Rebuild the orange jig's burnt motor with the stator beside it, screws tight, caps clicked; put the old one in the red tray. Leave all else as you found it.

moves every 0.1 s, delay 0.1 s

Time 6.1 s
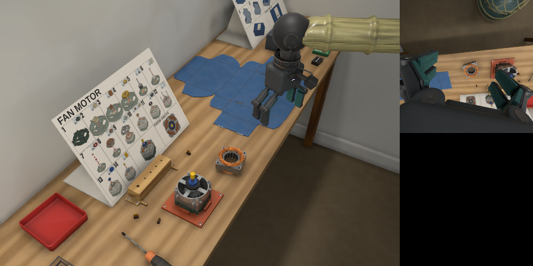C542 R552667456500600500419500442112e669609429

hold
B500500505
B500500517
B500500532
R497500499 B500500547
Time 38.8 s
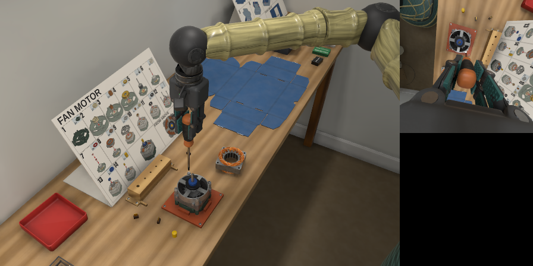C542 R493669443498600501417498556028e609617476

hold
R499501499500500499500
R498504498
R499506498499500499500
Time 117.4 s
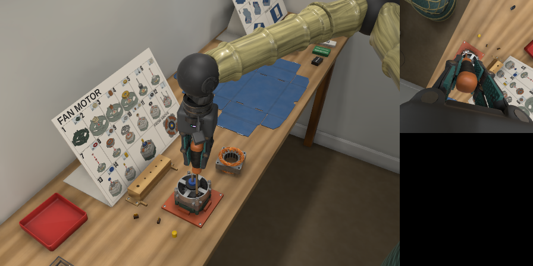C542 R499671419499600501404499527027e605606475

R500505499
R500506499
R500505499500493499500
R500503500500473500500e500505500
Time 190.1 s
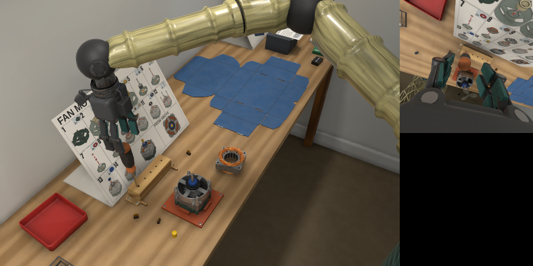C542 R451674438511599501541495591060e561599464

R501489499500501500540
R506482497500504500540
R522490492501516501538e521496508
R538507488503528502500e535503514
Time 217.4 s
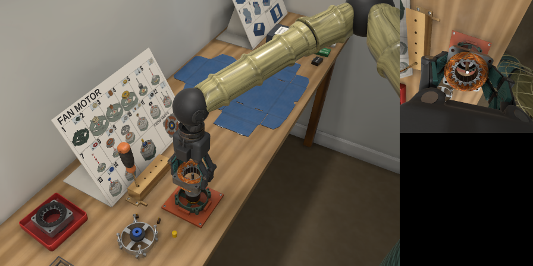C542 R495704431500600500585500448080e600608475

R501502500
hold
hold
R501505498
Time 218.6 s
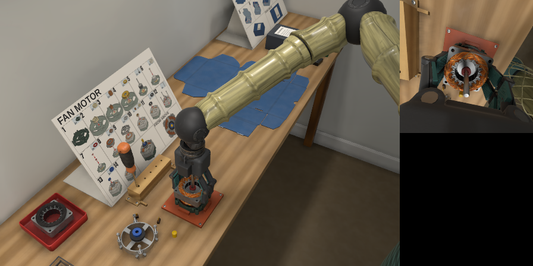C542 R496717431500600499585499448080e597612475

R501506499
R501503498
hold
hold
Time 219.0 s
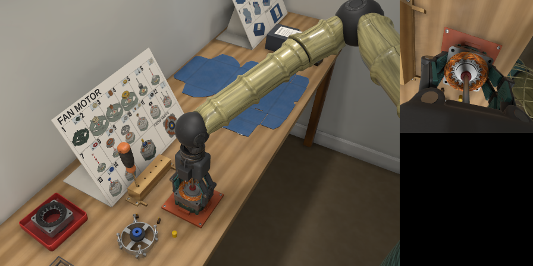C542 R496720431500600500585500448080e596613475

R500500499499500500518
hold
hold
hold
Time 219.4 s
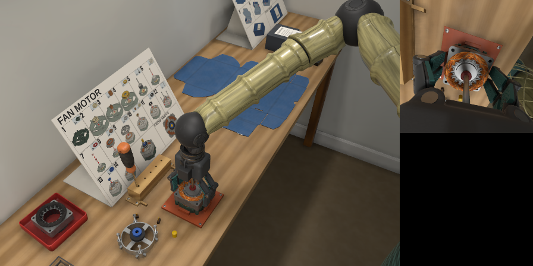C542 R496720431500600499585499448098e597613475

hold
hold
R500498500
R500491500
R500484499e507497501
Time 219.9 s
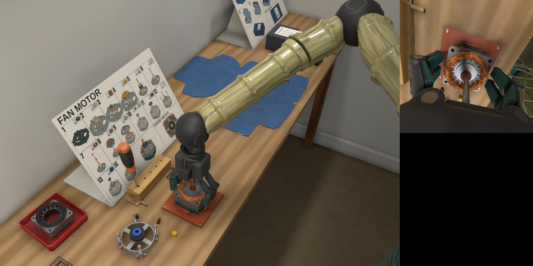C542 R496719431500600499585499448098e597612475

R500481499
R500482500
R499488500
hold
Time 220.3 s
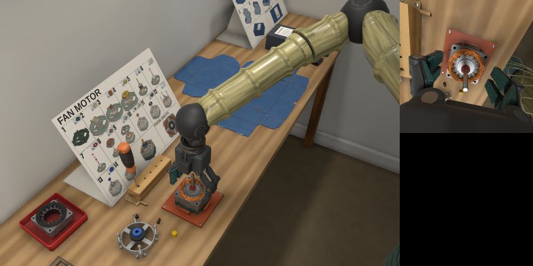C542 R496711431500600499585499448098e599610476

hold
hold
hold
R499490498500500500504
R495481495
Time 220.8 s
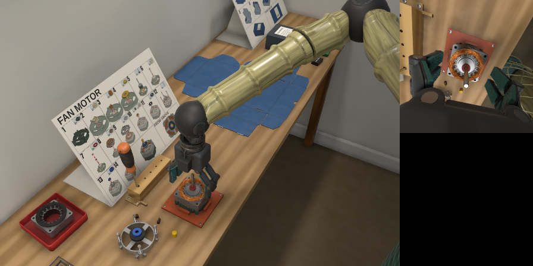C542 R496711431500600499585499448098e599610476

R483483484e481492497
R471490472e462495494
R463500465e450498491
R461507464e446501488
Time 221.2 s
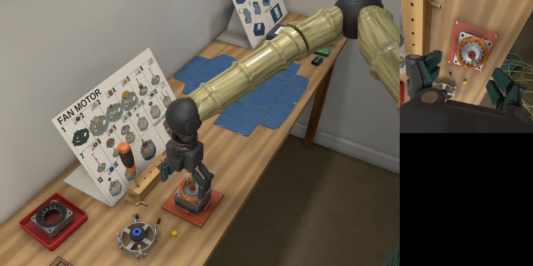C542 R487705423500600499585499448102e585607473

R461510463e444504485
R461510463501500501500e446505483
R461510463e448506481
R464511466e454507481
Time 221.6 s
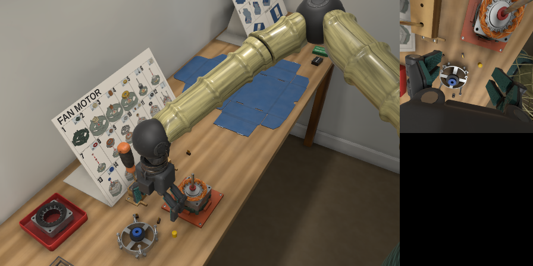C542 R470709407500600500585500448102e561609466

R476514477e470507487
R488515489e484509493
R496510496
hold
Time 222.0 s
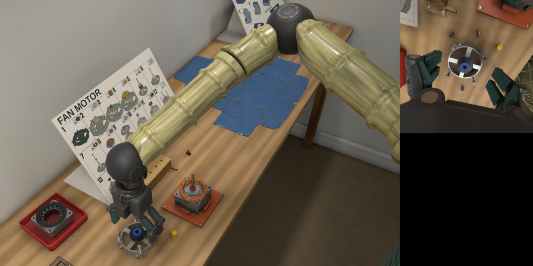C542 R461715399500600500585500448102e552612462

R500500500
hold
hold
hold
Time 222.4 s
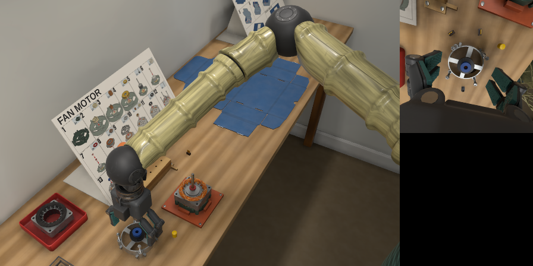C542 R460716399500600500585500448102e552612462

hold
R500500500
hold
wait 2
R500508500
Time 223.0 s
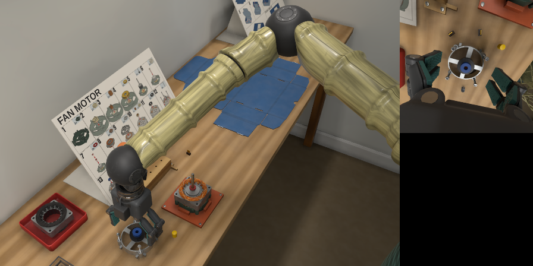C542 R460716399500600500585500448102e552612462

R499516500
R499521499
R499521499499500500500e497515499
R500518499
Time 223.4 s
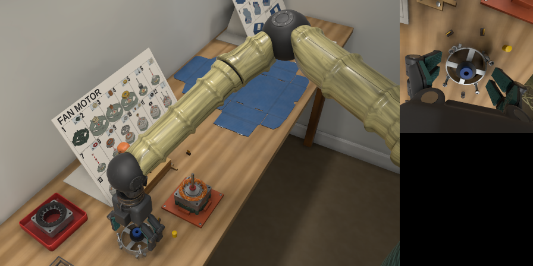C542 R460724399500600499585500448102e550617461

R500513500
R500507500
hold
hold
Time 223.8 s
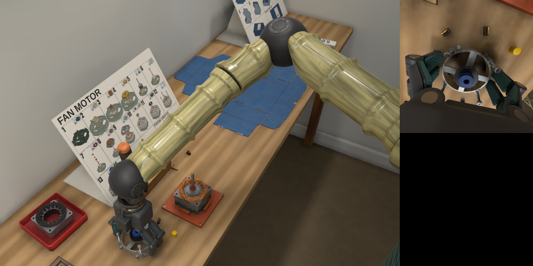C542 R460728399500600499585500448102e550619461

R500499499500500500468
hold
hold
hold
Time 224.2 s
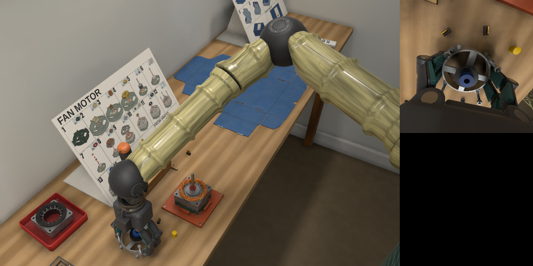C542 R460728399500600499585500448087e550618461

hold
R500500500
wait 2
R501490500
R502478502
R508467508e517484508
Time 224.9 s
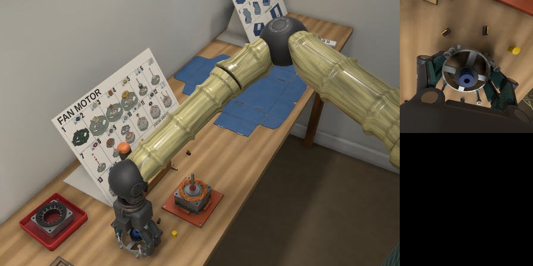C542 R460725399500600499585500448087e551616461

R516461515e527482512
R525463522e536481515
R530466528e543481516
R532469530e547486516
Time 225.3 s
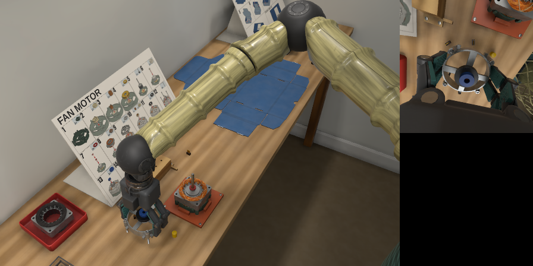C542 R468709407499600499585500448087e567608468

R532469529e548487514
R532468529501500499500e546488511
R532469529e546490509
R532469530e549490508
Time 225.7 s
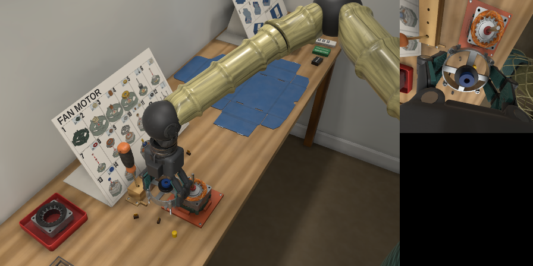C542 R483696419499600500585500448087e588603473

R530473528e546494506
R524492523e533503504
R517513516
R508524508
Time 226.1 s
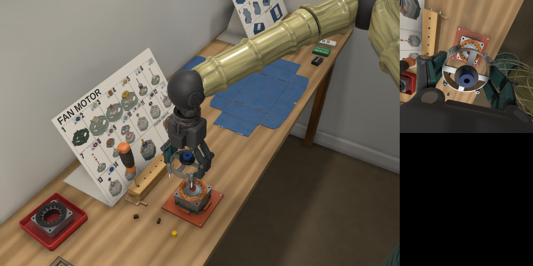C542 R494689430500600499585500448087e603603475

R502523502
R500513499
R500503499
hold
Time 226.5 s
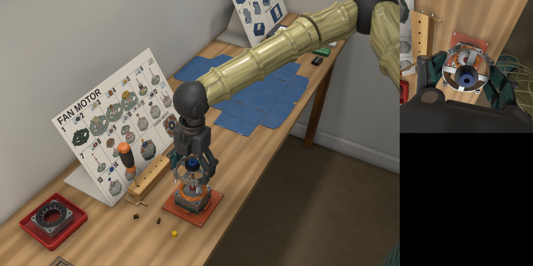C542 R496697432500600500585500448087e602605475

hold
hold
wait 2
R499498498
hold
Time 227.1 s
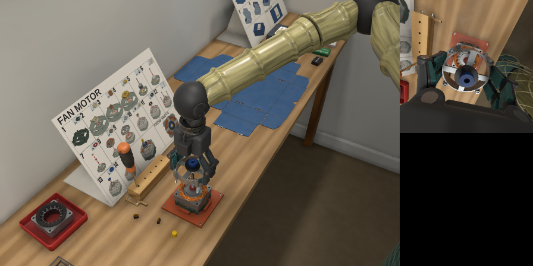C542 R496697432500600500585500448087e602605475

hold
hold
R501506500
R501513500
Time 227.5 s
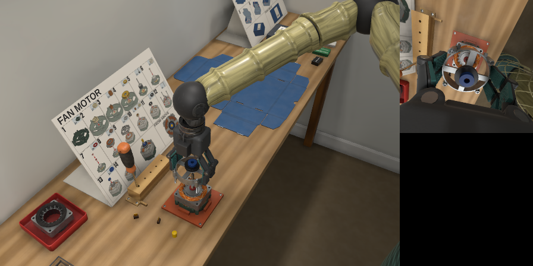C542 R495697431500600500585500448087e602605475

R501514499
R500512499e499508501
R500511499
R500510499
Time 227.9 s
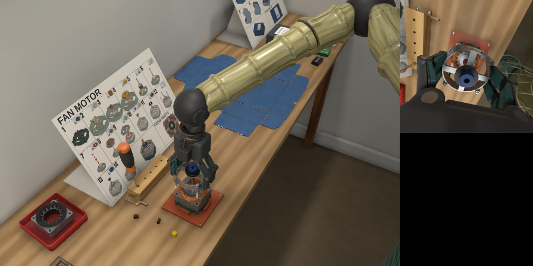C542 R496703431500600500585500448087e601608476

R501509499
R500509499
R500509499
R500509500
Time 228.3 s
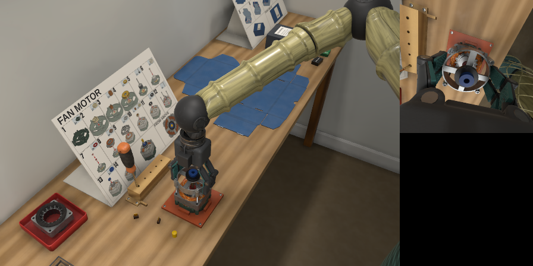C542 R496708431500600500585500448087e600609476

R500508500
R500508499
R500508499
R500508499
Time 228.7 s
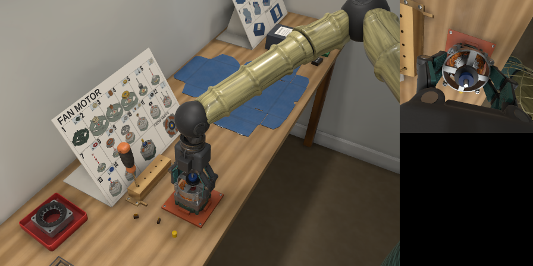C542 R496712431500600500585500448087e599610476

R500508499
R500508499
Re499504500
hold
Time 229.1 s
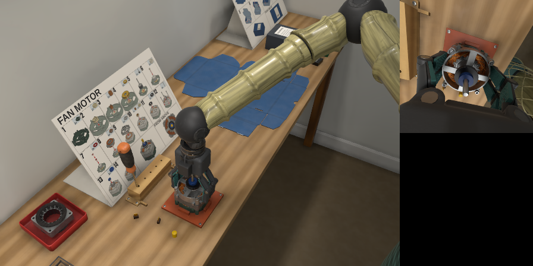C542 R496716431500600499585499448087e598612476

R500500500
hold
R500500500500500500514
hold
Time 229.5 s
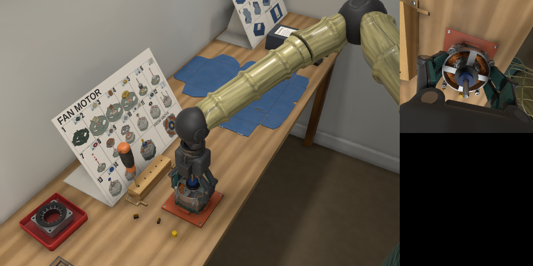C542 R496716431500600499585499448087e598612476

R500500499
hold
hold
hold
R500499500
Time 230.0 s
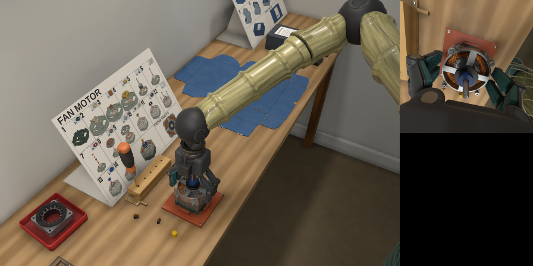C542 R496716431500600499585500448101e598612476

R500493500
R500487500
R500483499
R499484499
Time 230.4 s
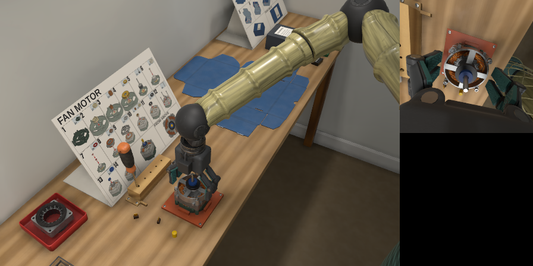C542 R496711431500600499585500448101e599610476

R499490499
R500497500e501502500
hold
hold
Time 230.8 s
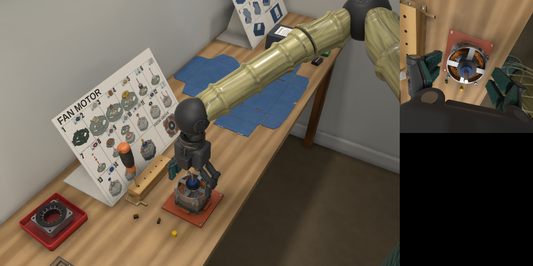C542 R496709431500600499585500448101e600610476

hold
hold
R500489499500500500461
R499477500500499500500
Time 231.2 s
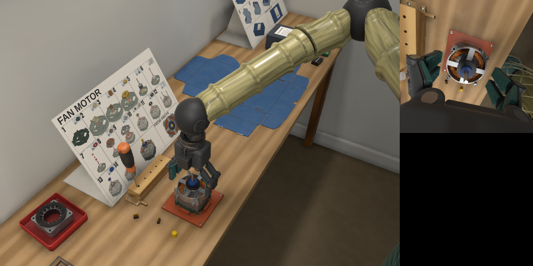C542 R496707431500600499585499448098e600609476

R496461500500496500500e505488499
R492451500500492499500e501485498
R485447501500485499500e493478496
R478449502500477498500e484478495
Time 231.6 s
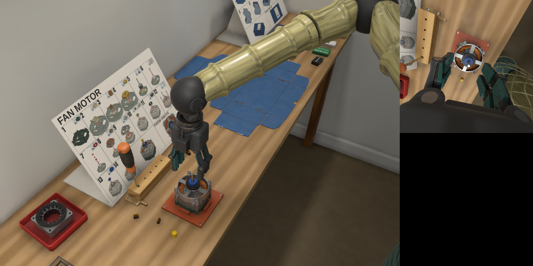C542 R492688432500600499591499459062e601602475

R471459503500470497500e474482494
R467470503500466497500e469488494
R465481503499465498500e466492493
R465489504499464498500e465495492
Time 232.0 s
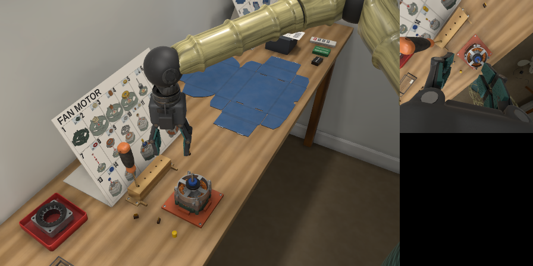C542 R479674434505600499600495507062e588596472

R466493504499465498500e466498492
R466494504499465497500e465500491
R466494504498464498500e465500490
R466495503498465498500e468502490
